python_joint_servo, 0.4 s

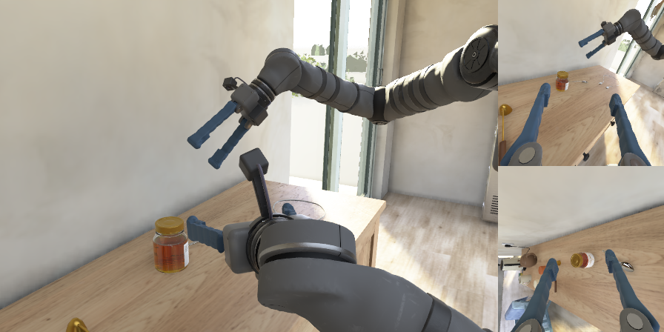R joints 9 68 1 116 -137 75 47, 571 -437 217, 71 15 -69, -42 -69 -59, 100. L joints 36 16 -32 93 -108 74 -71, 553 -80 200, 6 -97 -23, -100 -7 4, 124. Camera 649 480 445, -18 -95 -27, -98 18 0
right.servo_j([0.165, 1.186, 0.024, 2.022, -2.385, 1.308, 0.815])
right.gripper.move(0.100)
left.servo_j([0.629, 0.282, -0.559, 1.617, -1.892, 1.293, -1.246])
left.gripper.move(0.124)

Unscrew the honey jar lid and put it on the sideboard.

right.servo_j([0.774, 0.997, -0.502, 1.767, -2.626, 1.814, 1.146])
right.gripper.move(0.095)
left.servo_j([0.607, 0.123, -0.645, 1.574, -2.226, 1.091, -0.956])
